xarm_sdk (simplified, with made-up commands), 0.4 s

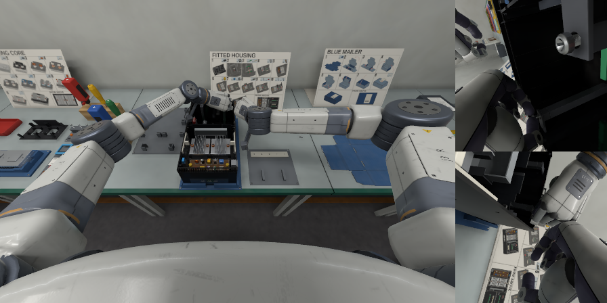R 648 -96 163, 66 -47 -59, 59 81 0, 9, tips 17 30 107, 18 64 108, 6 44 74, -10 40 66, -21 39 60. L 751 10 131, 79 -28 -55, 41 91 12, 0, tips 18 -35 106, 19 -54 108, 6 -44 67, -10 -42 60, -21 -40 54. Base. Head 0 54. Camera 123 0 611, 58 0 -81, 0 -100 0
right.set_servo_cartesian([647.9, -96.3, 162.8, 179.6, 53.9, 143.8])
right.set_gripper_position(79)
right.move_thumb(17.3, 29.9, 106.6)
right.move_index(17.6, 64.2, 107.8)
right.move_middle(6.3, 43.6, 73.7)
right.move_ring(-9.9, 40.0, 66.0)
right.move_little(-21.2, 38.9, 59.8)
left.set_servo_cartesian([751.0, 10.0, 131.1, 167.9, 56.0, 145.7])
left.set_gripper_position(0)
left.move_thumb(18.0, -35.1, 106.4)
left.move_index(18.8, -54.0, 108.0)
left.move_middle(6.0, -43.8, 67.0)
left.move_ring(-9.6, -41.9, 60.3)
left.move_little(-21.2, -40.1, 54.1)
base.move(0.0, 0.0, 0.0)
head.move(0.1, 54.4)

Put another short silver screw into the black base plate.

right.set_gripper_position(82)
right.move_index(17.2, 64.1, 107.6)
right.move_middle(6.3, 43.2, 73.6)
right.move_ring(-9.9, 40.0, 66.2)
right.move_little(-20.9, 39.0, 59.8)
left.set_servo_cartesian([752.8, 10.0, 130.2, 167.9, 56.0, 145.7])
left.move_thumb(18.2, -37.5, 105.4)
left.move_index(19.2, -51.2, 106.3)
left.move_middle(5.9, -44.1, 66.7)
left.move_ring(-9.7, -41.8, 59.9)
left.move_little(-20.9, -40.6, 53.6)
base.move(0.0, -0.1, 0.0)
head.move(0.0, 54.3)
